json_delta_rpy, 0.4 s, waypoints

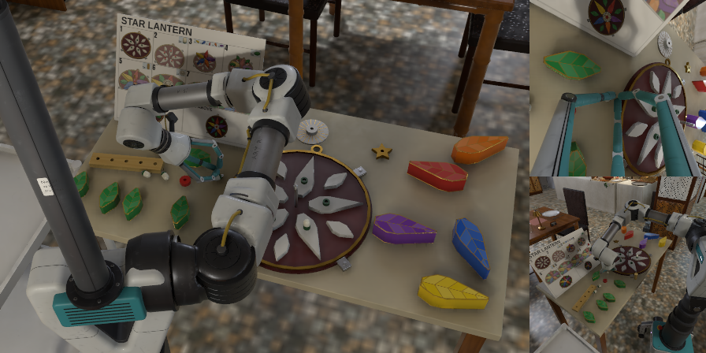R 544 -176 44, 21 -55 -81, -61 -72 33, 3, tips 0 -11 196, 7 3 195, -5 3 195. Base. Camera -511 -263 1304, 63 -2 -78, -8 -100 -4

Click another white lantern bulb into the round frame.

{"arm": {"position": {"x": 1.3, "y": 1.9, "z": 3.9}, "rotation": {"roll": -8.1, "pitch": -5.9, "yaw": -2.3}, "grip": 0.14, "thumb": {"thumb_x": 0.0, "thumb_y": -8.6, "thumb_z": 2.6}, "index": {"index_x": 9.8, "index_y": 5.7, "index_z": 3.9}, "middle": {"middle_x": -11.0, "middle_y": 6.2, "middle_z": 4.0}}}
